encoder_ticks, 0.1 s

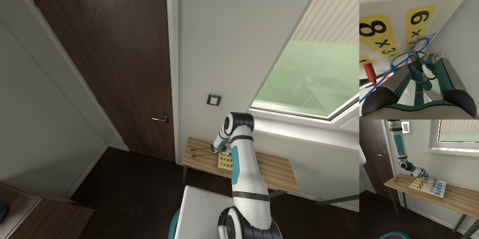R joints -7 70 100 70 -49 -14, 625 -107 76, 46 -66 -60, 38 -47 80, 35, tips 0 28 100, 11 0 142, 14 20 146, -14 20 147, -12 -1 143. Torso joints 871. Base. Camera 20 208 1016, 65 17 -74, 25 -97 0
1966,2848,3185,2840,1490,1889,35,0,28,100,11,0,142,14,20,146,-14,20,147,-12,-1,143,871,0,0,2048

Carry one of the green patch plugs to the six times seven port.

1964,2846,3185,2841,1494,1872,35,0,27,99,-1,0,134,14,20,146,-14,20,146,0,0,136,871,0,0,2048
